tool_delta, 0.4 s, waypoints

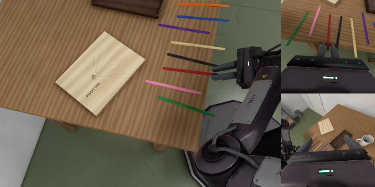R 85 309 642, -59 59 -56, -60 16 79, 110. L 204 683 302, -76 64 12, 15 0 99, 18. Camera 693, -5 94 33, 100 5 0

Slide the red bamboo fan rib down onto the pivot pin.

R500500500500500500500 L500500500500500500482
